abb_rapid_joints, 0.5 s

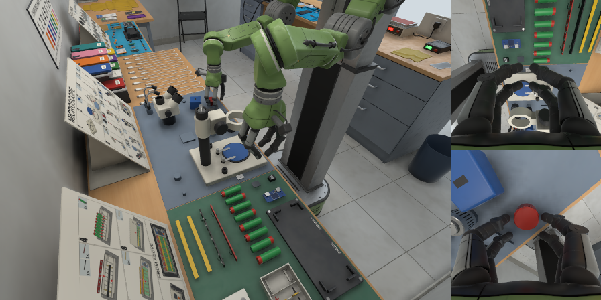R joints -1 -31 42 72 149 101 -74, 365 -192 19, 0 0 -100, -72 -70 0, 50, tips 18 -33 146, 18 33 147, -18 32 146, -18 -33 147. L joints 18 -20 69 57 130 135 -72, 460 320 198, 0 0 -100, 100 -7 0, 10, tips 19 13 146, 18 -13 146, -18 -13 146, -18 13 147. Torso joints 838. Base. Camera 724 672 614, -31 -65 -70, -90 43 0
T_ROB_R: MoveAbsJ [-1.0,-30.6,42.4,71.9,148.8,100.7,-74.4], vmax, fine, tool0;
T_ROB_R: g_MoveTo 50.2;
T_ROB_R: Set_thumb [18.3,-33.1,146.3];
T_ROB_R: Set_index [18.4,33.1,146.7];
T_ROB_R: Set_middle [-18.4,32.5,146.4];
T_ROB_R: Set_ring [-18.4,-32.5,146.6];
T_ROB_L: MoveAbsJ [18.0,-19.5,68.9,56.6,130.0,134.5,-72.1], vmax, fine, tool0;
T_ROB_L: g_MoveTo 9.6;
T_ROB_L: Set_thumb [18.8,13.0,146.3];
T_ROB_L: Set_index [18.4,-12.6,146.2];
T_ROB_L: Set_middle [-18.4,-13.1,146.4];
T_ROB_L: Set_ring [-18.4,13.0,146.6];
Set_torso [837.6];
Set_base [0.0,0.0,0.0];

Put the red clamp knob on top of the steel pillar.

T_ROB_R: g_MoveTo 33.6;
T_ROB_R: Set_thumb [18.3,-25.2,146.3];
T_ROB_R: Set_index [18.4,23.6,146.7];
T_ROB_R: Set_middle [-18.4,23.0,146.4];
T_ROB_R: Set_ring [-18.4,-22.8,146.7];
T_ROB_L: Set_thumb [18.8,13.1,146.3];
T_ROB_L: Set_index [18.4,-13.0,146.3];
T_ROB_L: Set_middle [-18.4,-13.4,147.0];
T_ROB_L: Set_ring [-18.4,12.5,146.1];
Set_base [-0.1,-0.2,0.0];
